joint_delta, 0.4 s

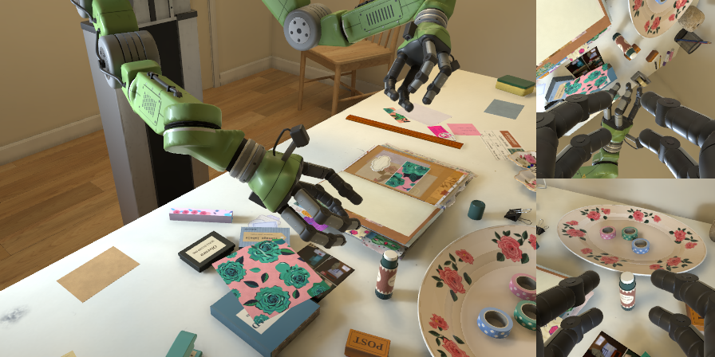R joints 18 -14 55 53 70 -66 45, 660 -208 137, 76 45 -47, 51 -86 0, 42, tips 19 -29 146, 18 29 146, -18 28 146, -18 -29 146. L joints 7 14 23 79 94 -115 -158, 612 49 236, 28 -80 -53, 78 -12 61, 24, tips 19 20 147, 18 -20 146, -18 -20 146, -18 20 147. Torso joints 690. Camera 935 -676 541, -57 63 -53, 74 67 0

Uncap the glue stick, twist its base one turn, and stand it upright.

done
